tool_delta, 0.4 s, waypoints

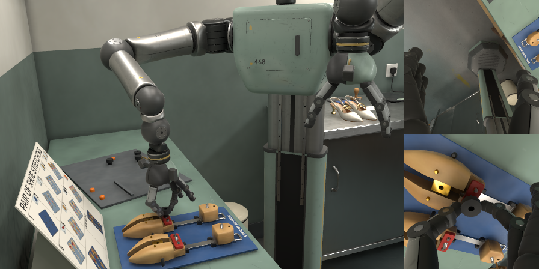R -123 510 999, 4 100 4, 66 -6 75, 23, tips 0 -22 144, 23 84 142, 0 19 146, -23 86 141. L 288 222 780, 0 100 0, -89 0 45, 126, tips 0 76 145, 23 -74 147, 0 -74 147, -23 -74 147. Base. Camera 1429, -1 29 96, 100 4 0

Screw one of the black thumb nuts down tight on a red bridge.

R500500500500493608485t500519492i500497502m500468485r500495502 L500500500500500500500 B500500500
